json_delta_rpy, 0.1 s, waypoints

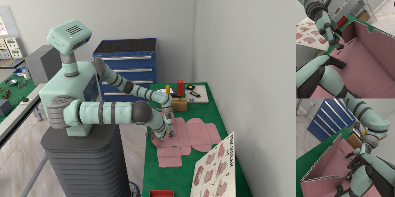R 421 66 874, 2 12 -99, 13 98 13, 32, tips 12 9 91, 13 70 91, 5 36 63. L 454 154 843, 2 -2 -100, -28 96 -2, 81, tips 13 9 103, 18 -89 104, 4 -90 105. Base. Camera 444 -852 1745, -9 83 -55, 100 6 -6

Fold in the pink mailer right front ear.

{"right": {"position": {"x": -20.6, "y": 17.4, "z": -5.7}, "rotation": {"roll": -0.1, "pitch": 0.5, "yaw": 4.9}, "thumb": {"thumb_x": 0.2, "thumb_y": 0.2, "thumb_z": -0.1}, "index": {"index_x": -0.3, "index_y": 0.9, "index_z": 0.9}, "middle": {"middle_x": 0.6, "middle_y": 0.0, "middle_z": -0.4}}, "left": {"position": {"x": -2.4, "y": 1.3, "z": -11.2}, "rotation": {"roll": 1.0, "pitch": 0.8, "yaw": -0.2}, "grip": 0.87, "thumb": {"thumb_x": -1.2, "thumb_y": -3.9, "thumb_z": 0.0}, "index": {"index_x": 0.1, "index_y": 0.0, "index_z": 0.0}, "middle": {"middle_x": 1.0, "middle_y": 5.4, "middle_z": 2.8}}, "base": {"forward": 0.4, "left": -0.7, "turn_left": 0.0}}
